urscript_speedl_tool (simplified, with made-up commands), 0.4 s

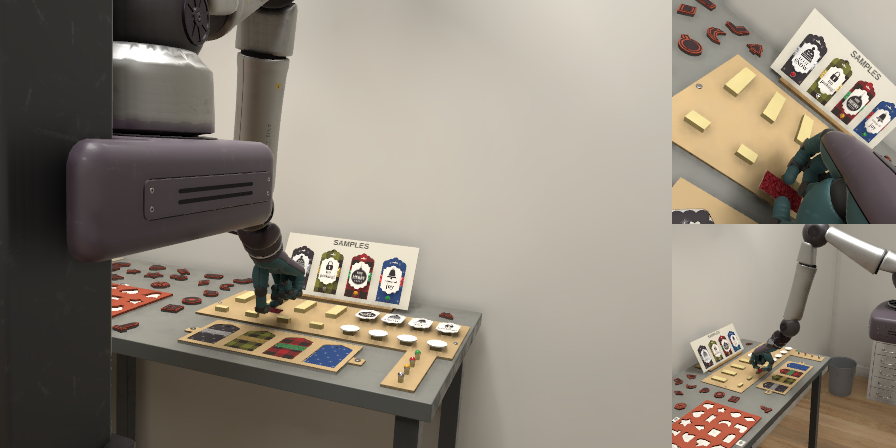R -100 327 1072, 1 100 0, 37 -1 93, 5, tips 17 32 106, 18 61 107, 6 44 69, -10 41 62, -22 40 56. Base. Camera 348, 1 15 99, 100 -6 0

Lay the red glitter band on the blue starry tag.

speedl(in_tool([-0.182, -0.100, 0.008, 0.00, -0.01, 0.04]), a=5)
rq_move(255)
set_thumb([0.000, 0.004, 0.001])
set_index([0.000, 0.000, 0.000])
set_middle([0.002, 0.000, -0.007])
set_ring([0.000, 0.000, -0.003])
set_little([0.000, 0.003, -0.006])
set_base([0.000, 0.000, 0.000])
